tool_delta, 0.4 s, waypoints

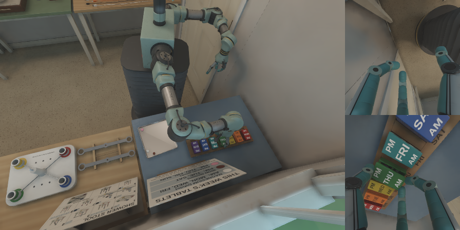R 368 896 351, 10 99 9, -27 -6 96, 54, tips 0 -74 147, 12 7 146, -15 6 146. L 398 860 860, 0 100 0, -88 0 -47, 61, tips 0 85 146, 13 -8 146, -14 -7 146. Base. Camera 959, 7 88 47, 100 -7 0

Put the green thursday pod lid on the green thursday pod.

R502501506500500498485t500521504i499487496m502488496 L500500500t500500500i500500500m500500500 B500500500
